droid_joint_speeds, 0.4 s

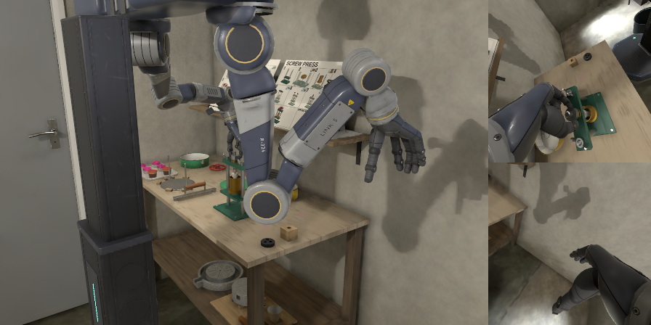R joints 33 13 16 129 26 -114 -33, 341 -355 404, 0 0 -100, 100 0 0, 96, tips 15 -12 123, 21 106 124, 4 106 125, -13 107 122, -28 104 102. L joints 51 61 -66 36 79 -83 -100, 517 437 239, -5 22 -97, -20 95 23, 15, tips 14 -26 125, 15 -67 126, 7 -45 63, -10 -43 56, -22 -41 51. Torso joints 800. Base. Camera -364 -814 656, 57 77 -28, 80 -60 -1

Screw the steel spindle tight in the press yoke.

[0.00, 0.00, 0.00, 0.00, 0.00, 0.00, 0.00, 0.00, 0.000, 0.000, 0.000, 0.000, 0.000, 0.000, 0.000, 0.000, 0.000, 0.000, 0.000, 0.000, 0.000, 0.000, 0.000, 0.45, -0.30, -0.04, 0.77, -0.51, 0.57, 2.08, 0.78, 0.001, 0.010, 0.000, 0.000, -0.015, -0.001, 0.000, 0.004, 0.015, 0.000, 0.002, 0.009, -0.001, 0.001, 0.006, 0.001, 0.000, 0.000, 0.000]
